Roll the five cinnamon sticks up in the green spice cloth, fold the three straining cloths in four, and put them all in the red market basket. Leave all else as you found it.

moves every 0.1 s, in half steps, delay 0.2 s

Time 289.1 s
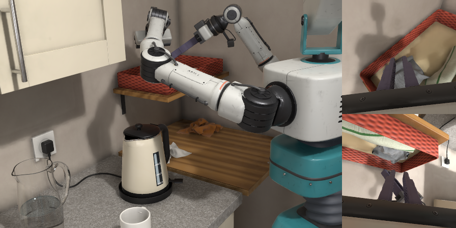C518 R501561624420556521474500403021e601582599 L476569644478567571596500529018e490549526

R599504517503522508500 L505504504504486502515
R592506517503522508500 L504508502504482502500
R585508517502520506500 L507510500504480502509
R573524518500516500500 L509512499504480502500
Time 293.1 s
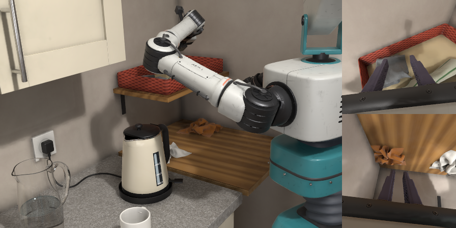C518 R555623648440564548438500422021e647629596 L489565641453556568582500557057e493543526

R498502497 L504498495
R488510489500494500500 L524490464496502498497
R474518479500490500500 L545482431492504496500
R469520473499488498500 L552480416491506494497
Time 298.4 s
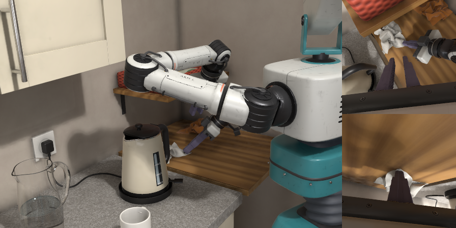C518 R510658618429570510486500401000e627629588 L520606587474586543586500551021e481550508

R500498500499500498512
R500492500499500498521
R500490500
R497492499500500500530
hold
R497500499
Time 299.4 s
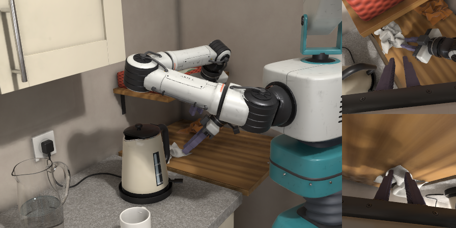C518 R510656618430571510486500401030e626628588 L520606587474586543586500551021e481550508

hold
hold
hold
R502506499500500500497
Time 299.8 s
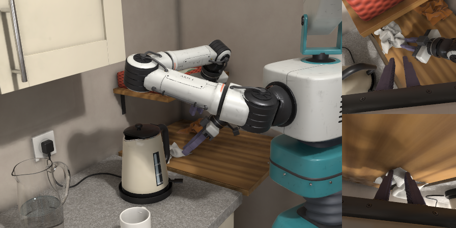C518 R509658618430570510486500401030e626628588 L520606587474586543586500551021e481550508

R502506499500500500496
R500506500499500498509
hold
R502506499501500497497
R502506499501500497497
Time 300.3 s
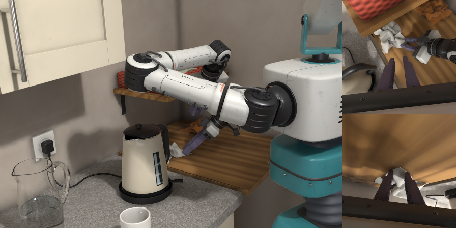C518 R509658618429570510486500401029e626628588 L520606587474586543586500551021e481550508

R503506501499500498497
R503506501499500498497
R501506502500502500497
R501506502499502498497
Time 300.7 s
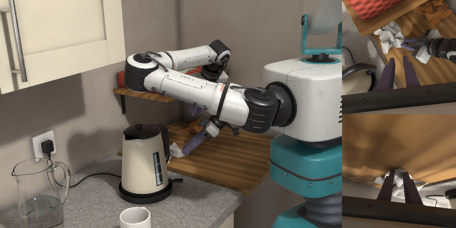C518 R509658618430570510486500401023e626628588 L520606587474586543586500551021e481550508

R502506499499500498497
hold
R503506501501500497497
hold
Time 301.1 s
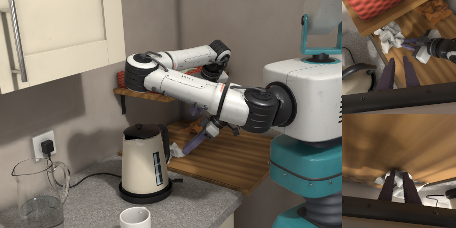C518 R509658618429570510485500401023e626628588 L520606587474586543586500551021e481550508

R500506500499500498497
R501506502500500500497
hold
R502506499499500498497
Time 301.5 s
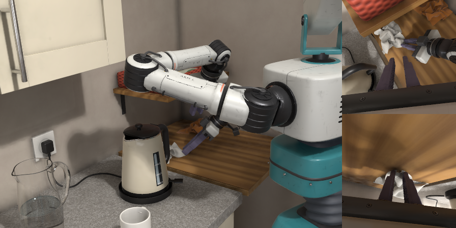C518 R509658618430570510485500401020e626628588 L520606587474586543586500551021e481550508

R502506499499500498497
hold
hold
R501506502499500498497
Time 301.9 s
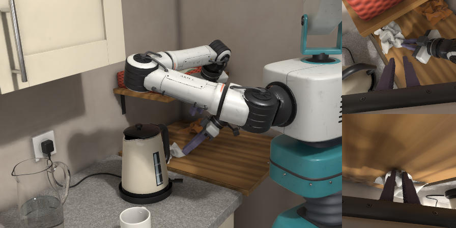C518 R509658618429570510486500401017e626628588 L520606587474586543586500551021e481550508

hold
hold
R501506502501500497509
R503506501501500497497
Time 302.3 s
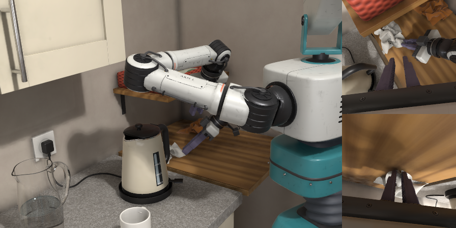C518 R509658618429570510486500401012e626628588 L520606587474586543586500551021e481550508

hold
hold
R500506500500500500497
R500506500500500500497
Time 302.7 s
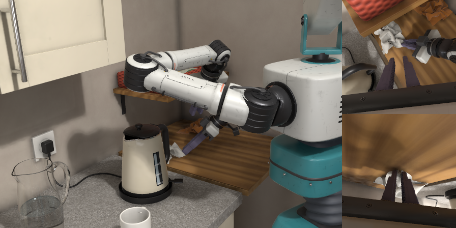C518 R509658618430570510486500401013e626628588 L520606587474586543586500551021e481550508

hold
hold
hold
R503506501499500498497
